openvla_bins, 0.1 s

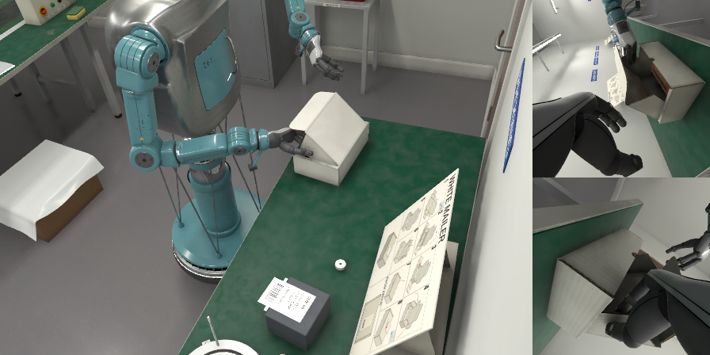R 138 -86 1479, 87 40 -30, 50 -64 58, 0, tips 15 29 124, 19 42 122, 4 44 123. L 235 -342 1608, 83 56 7, 29 -53 79, 49, tips 15 -14 125, 21 -78 125, 4 -79 125. Base. Camera 1880, -10 -71 -69

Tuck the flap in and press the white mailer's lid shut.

128 128 128 128 128 128 0 128 128 128 128 128 128 128 128 128 128 127 121 126 113 128 131 128 128 128 128 128 128 128 128 128 128 128 128
